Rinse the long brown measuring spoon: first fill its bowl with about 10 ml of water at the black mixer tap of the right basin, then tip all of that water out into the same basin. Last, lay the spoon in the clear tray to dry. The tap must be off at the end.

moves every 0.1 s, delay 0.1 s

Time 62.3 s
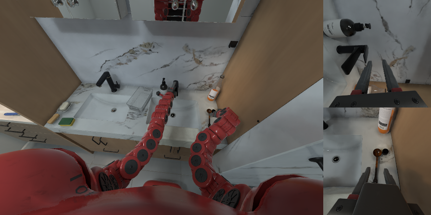C552 R599674368513582556597500477040e553630299 L525639418532514594501401514031e487628305

R499497498
hold
R499498499
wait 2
R500500499 L498500498
R500506499e501506501 L498506498e499508501
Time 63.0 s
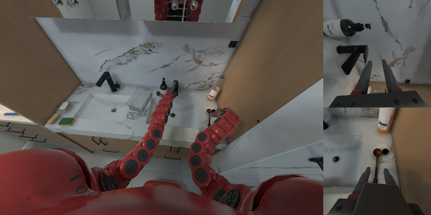C552 R599674368513582556597500477040e553629299 L524639418532514594501401514031e487628305

R500515499e501515501 L498515498e499517501
R499524499e501524500 L499525498e499527502
R499530499e501530500 L500530499e499531502
R499530499e501531500 L500530499e499532502
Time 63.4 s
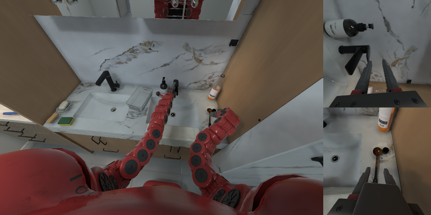C552 R599674368513582556597500477040e553629299 L524640418532514594501401514031e487629305

R499526499e501529501 L499525499e500529501
R499517499e501520501 L498516498e500521501
hold
hold
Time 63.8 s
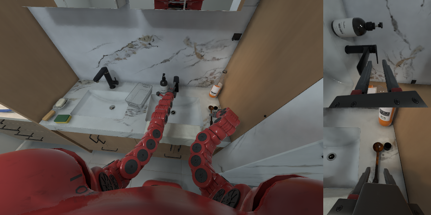C552 R599674368513582556597500477040e553629299 L524640418532514594501401514031e487629305

hold
hold
hold
R499504501500500500494
R500510502
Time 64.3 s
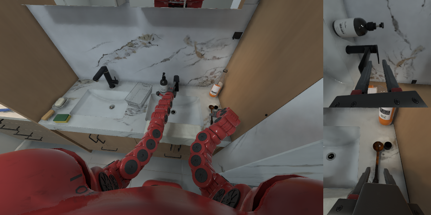C552 R599674368513582556597500477040e553629299 L524639418532513594501401514031e487628305

R500517503
R500521503
R500519503
R501514501501500500500
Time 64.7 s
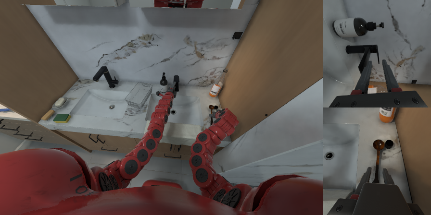C552 R599679369513582555597500477034e554631298 L524639418532514594501401514031e487628305

hold
R500503499
hold
R499499500
